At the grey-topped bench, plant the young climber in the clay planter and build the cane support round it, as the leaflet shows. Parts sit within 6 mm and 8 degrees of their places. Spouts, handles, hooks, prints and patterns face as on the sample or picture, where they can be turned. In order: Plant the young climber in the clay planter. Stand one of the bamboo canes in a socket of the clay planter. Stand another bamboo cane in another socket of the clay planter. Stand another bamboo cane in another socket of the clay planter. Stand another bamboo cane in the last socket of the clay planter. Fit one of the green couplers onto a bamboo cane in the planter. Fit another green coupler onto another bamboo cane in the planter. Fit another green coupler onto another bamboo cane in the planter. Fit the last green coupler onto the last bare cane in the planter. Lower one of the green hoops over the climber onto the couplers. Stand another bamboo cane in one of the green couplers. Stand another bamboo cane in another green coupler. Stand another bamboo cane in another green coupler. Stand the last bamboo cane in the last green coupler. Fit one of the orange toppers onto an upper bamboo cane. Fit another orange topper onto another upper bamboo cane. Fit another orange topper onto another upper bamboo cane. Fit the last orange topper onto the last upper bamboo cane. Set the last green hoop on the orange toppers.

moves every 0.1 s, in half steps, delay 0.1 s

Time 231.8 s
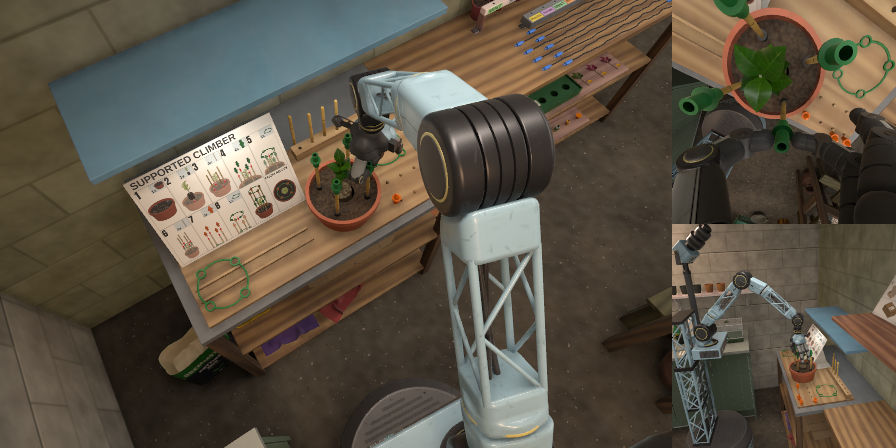C564 R514743405502600497555501584020t500475658i530594676m500519660r470594676e535603319

R502500498m500501500r500501500
R502498500t500499500
R500494500t500499500m500502500
R500476500t500497500i500504498m500504500r500503498
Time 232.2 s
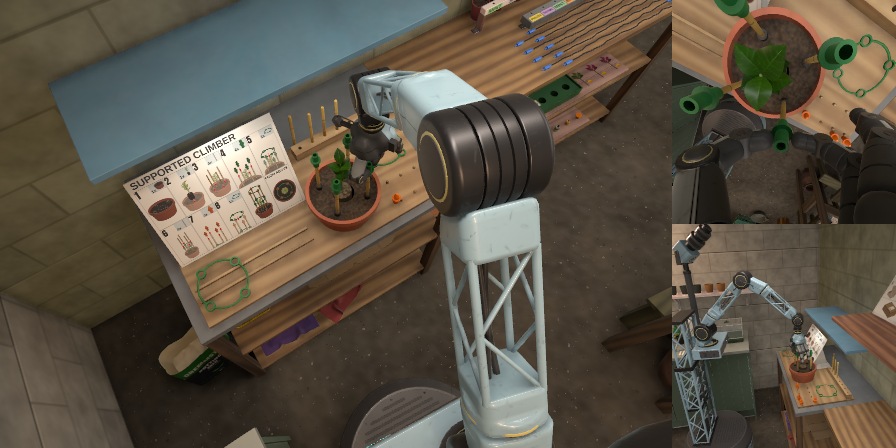C564 R514743405503600497555501584021t500475658i530594676m500520660r470595676e535603319

R500458498t500494500i500511495m500508500r500511494
R497452496500502500500t500492500i500519490m500510500r500519489
R492458489500508500500t500495500i500516490r500520488
R475468469500514500500i500515490r500516489
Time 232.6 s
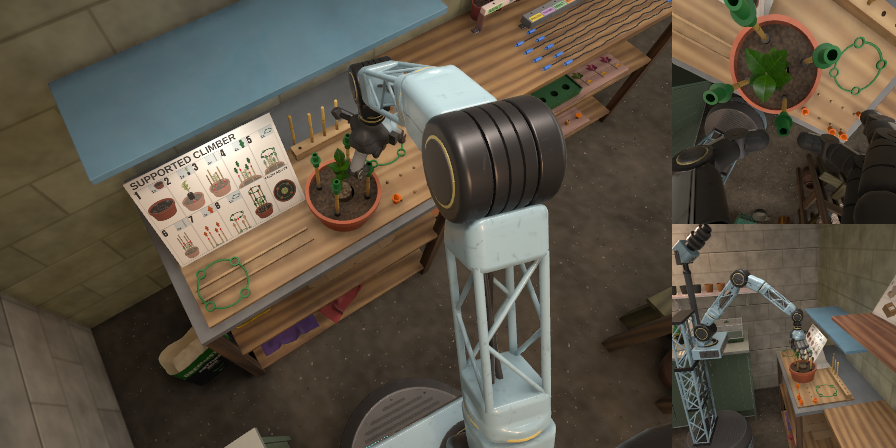C564 R513734404502600497557501582037t500468658i530611667m500529660r470613666e535599314

R455476446500520502500i500511492r500510492
R438484429502526502500i500508494r500506495e482470450
R431492420502530502500i500505496
R426500416500530502500
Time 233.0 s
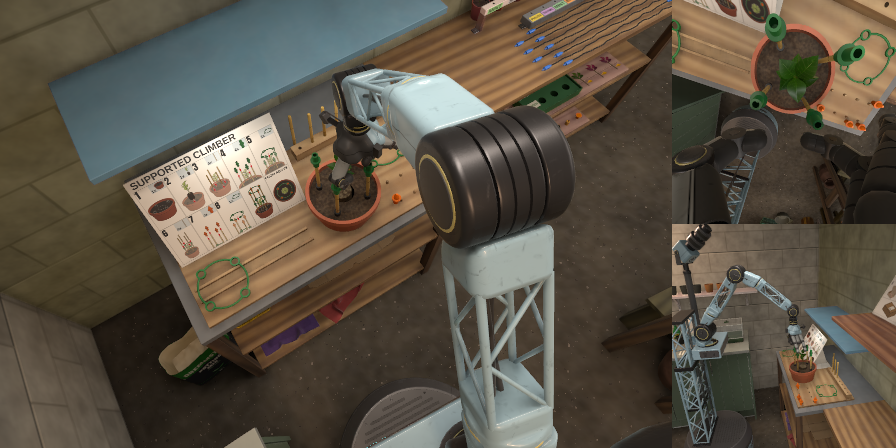C564 R501730390501600498571500570040t500467658i530623659m500531660r470624658e531592303

R424508417500532502500i500502498r500500499
R423518421502534502500
R424528425502534502500r500502498
R423540431502536502500
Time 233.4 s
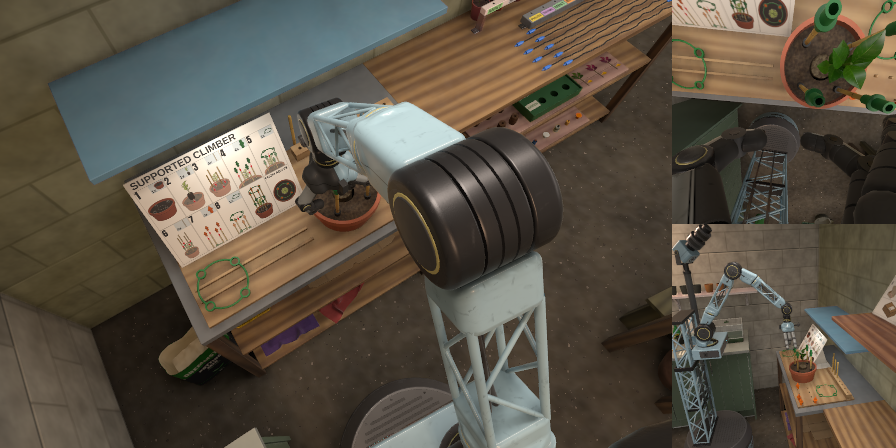C564 R484733373500600500586500550040t500467658i530624657m500531660r470621661e523589294

R424550437500536502500
R423562445500536500500
R426570453500534500500
R427576459500528500500
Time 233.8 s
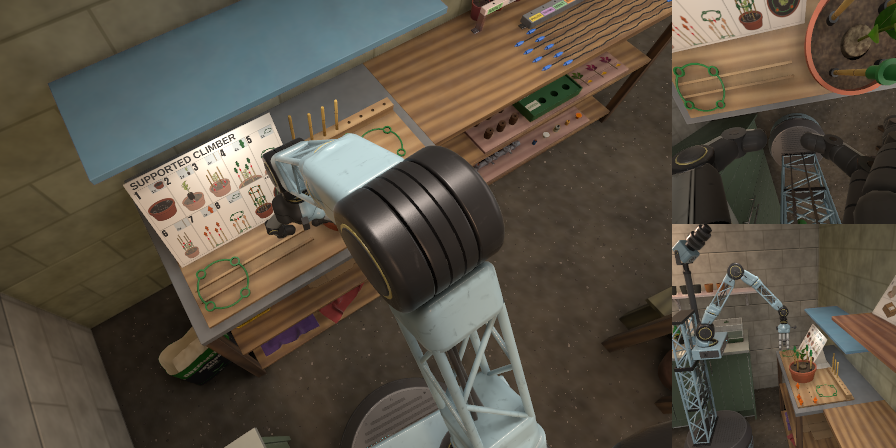C564 R468746361500600501597500525040t500467658i530624657m500531660r470623658e510593292

R430578464500524500500
R430580468500516500500
R428580469500508502500
R428578467498504502500e440552517
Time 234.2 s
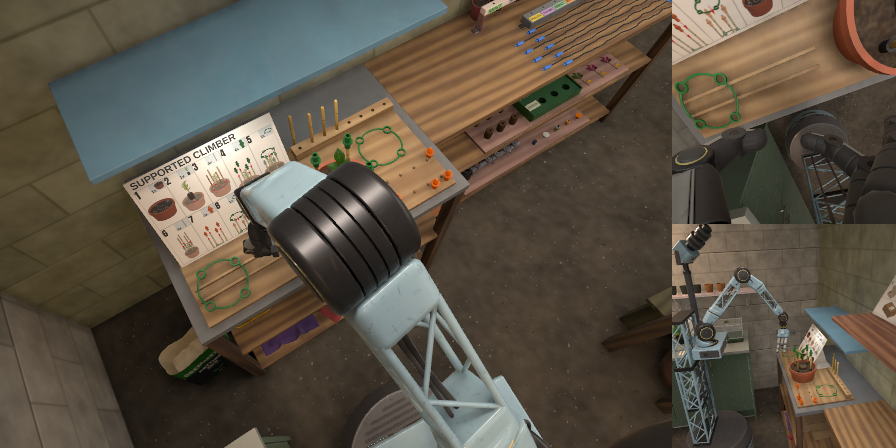C564 R454761355500600501599499513040t500467658i530624657m500531660r470623658e498601294

R426576465e440554515
R424574463500500500500e436556508
R423572461
R425566459
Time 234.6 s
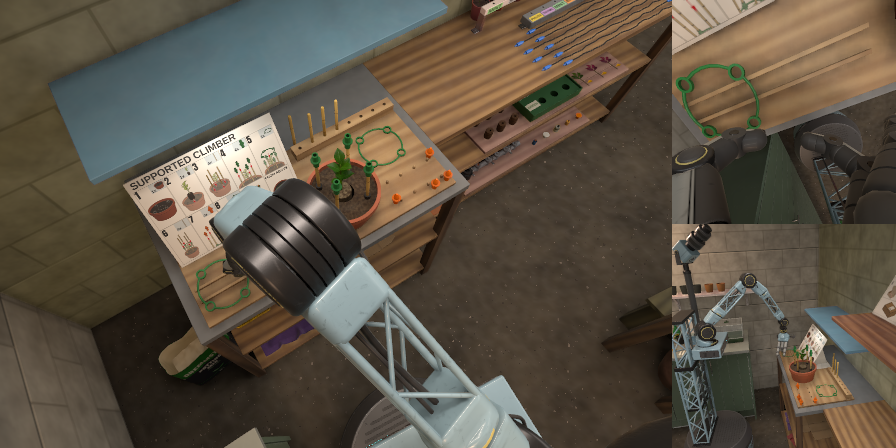C564 R436780346501600500599499512040t500467658i530624657m500531660r470623658e480616297

R431556462
R447542472
R467528481
R484514490
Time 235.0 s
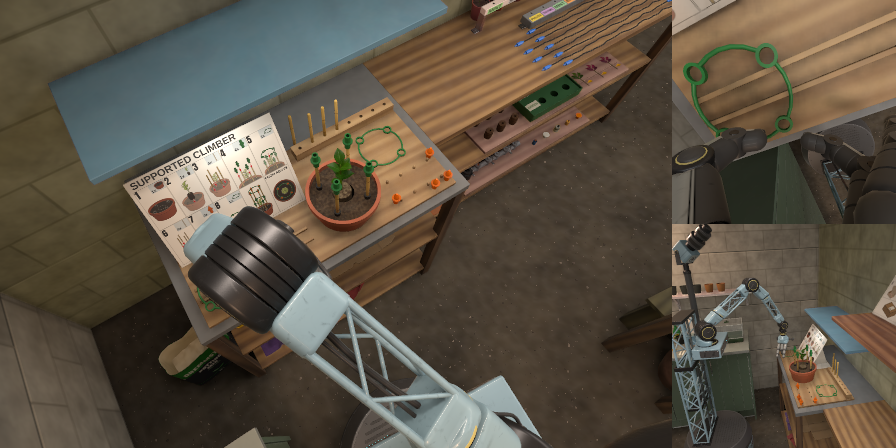C564 R424790340501600500599499512040t500467658i530624657m500531660r470623658e470624294

hold
hold
hold
hold
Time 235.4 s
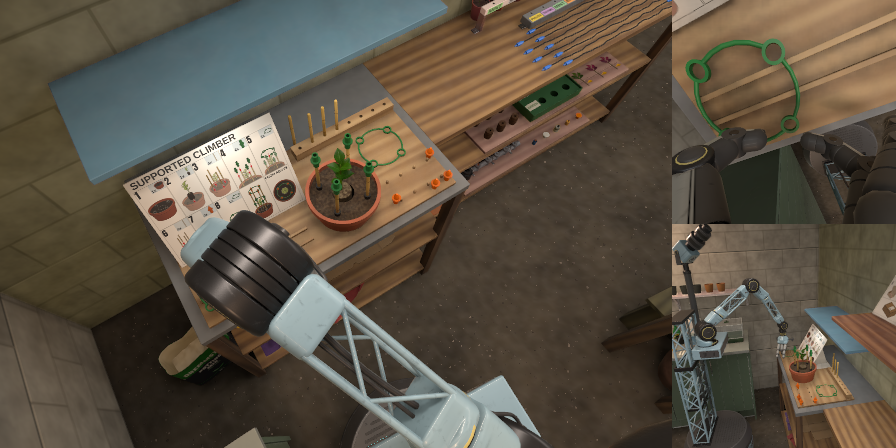C564 R423790339500600500599500512040t500467658i530624657m500531660r470623658e470625294

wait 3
R508510501498500500500
R515520504498498500500
R515526504
R506526501
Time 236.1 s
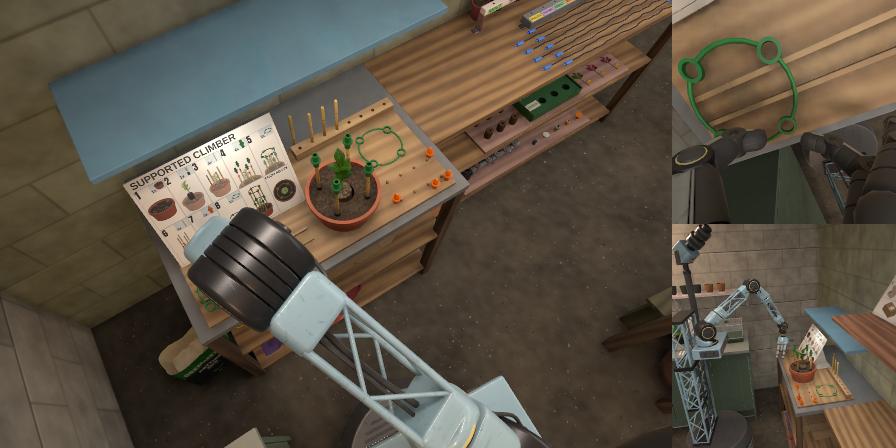C564 R425793340500600499599500513040t500467658i530624657m500531660r470623658e470627297

R502524500
R500520502
R500512500
hold
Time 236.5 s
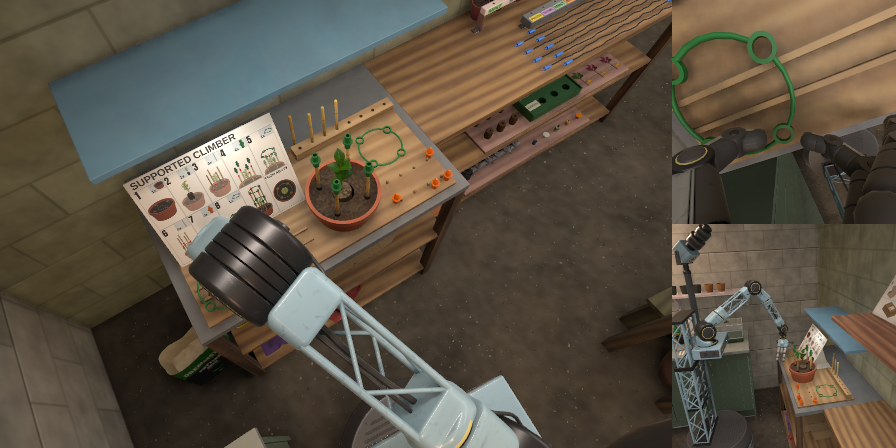C564 R426798340500600499599500513040t500467658i530624657m500531660r470623658e469630298

R500500500
hold
hold
hold
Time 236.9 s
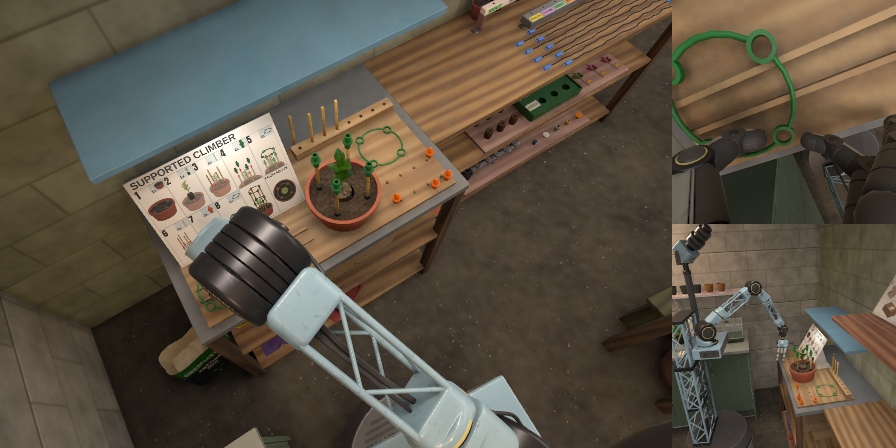C564 R426798340500600499599500513040t500467658i530624657m500531660r470623658e468630298

Rt500504500m500497500r500502498
Rt500506500m500495500
hold
Rm500495500r500502498
Rt500502500m500495500
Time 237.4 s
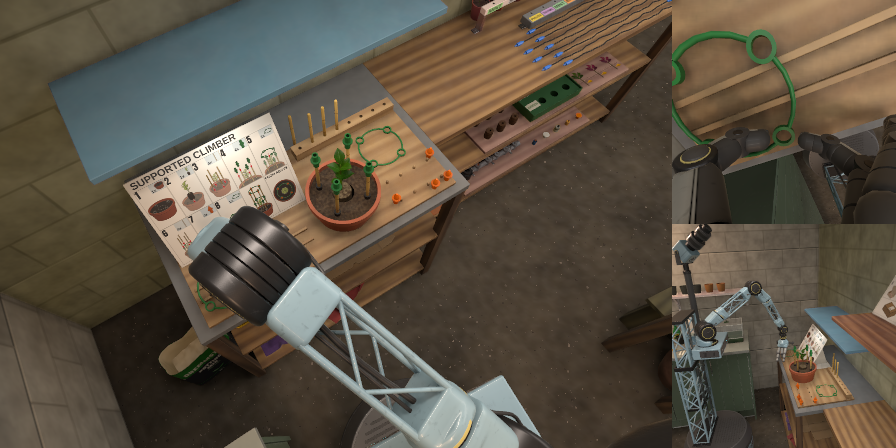C564 R426798340500600499599500513030t500472658i530624657m500526660r470623659e468630298

Rt500502500m500495500
Rt500503500m500495500
Rt500504500m500495500
Rt500504500m500495500
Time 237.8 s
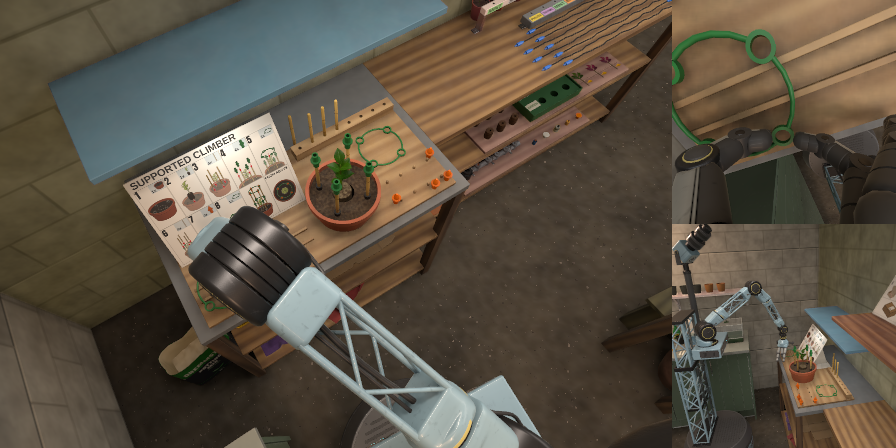C564 R426798340500600499599500513022t500474658i530624657m500520660r470622660e468630298

Rt500504499m500495500
Rt500502498i500499501m500495497r500502498
Rt500507495i500495505m500487492r500499501
Rt500512492i500493506m500479487r500496504
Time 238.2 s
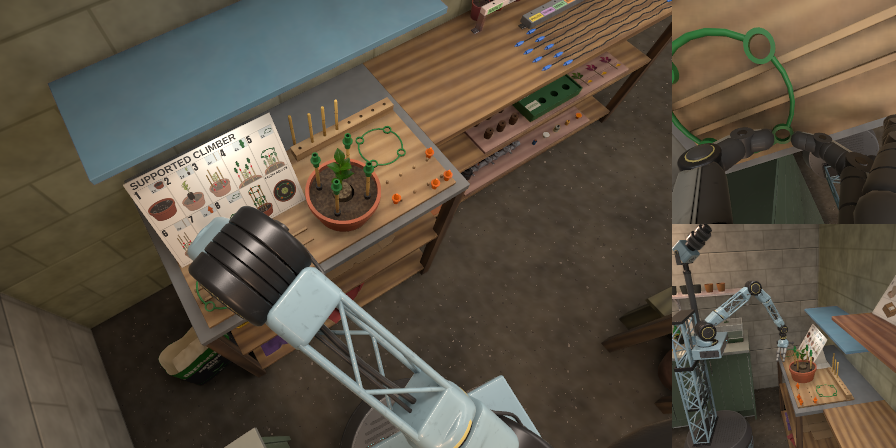C564 R426798340500600499599500513020t500475659i530624657m500519661r470621660e468630298

Rt500514492i500493506m500478486r500493506
Rt500516492i500492506m500477486r500492506
Ri500492506r500492506
Ri500492506m500476486r500493505
